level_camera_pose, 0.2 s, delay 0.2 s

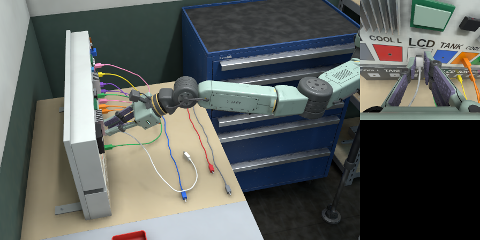R -218 730 893, -88 47 -2, -12 -19 97, 16. Base. Camera 914, -2 62 78, 100 3 0
R445683473412547498488481597016 B500500500

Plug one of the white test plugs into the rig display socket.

R444683473411546498488481597000
